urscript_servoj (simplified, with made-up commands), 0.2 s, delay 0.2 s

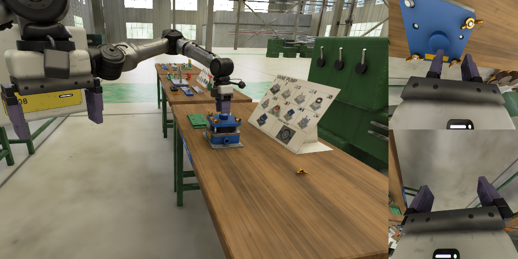R joints 105 26 -88 94 -76 98 -110, 519 -77 1132, 0 0 -100, 0 -100 0, 94. L joints 54 110 -68 114 96 -66 68, 302 595 976, 13 -1 -99, 88 -46 12, 40. Torso joints 306. Camera 911 -175 1256, -66 66 -36, 70 72 2
right: servoj([1.8277, 0.4479, -1.5296, 1.6440, -1.3273, 1.7044, -1.9245])
right: rq_move(0)
left: servoj([0.9385, 1.9247, -1.1847, 1.9923, 1.6765, -1.1593, 1.1859])
left: rq_move(147)
set_torso([0.306])

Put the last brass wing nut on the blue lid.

left: servoj([0.9537, 1.6616, -1.0668, 1.7689, 1.5967, -1.1640, 0.8365])
left: rq_move(108)
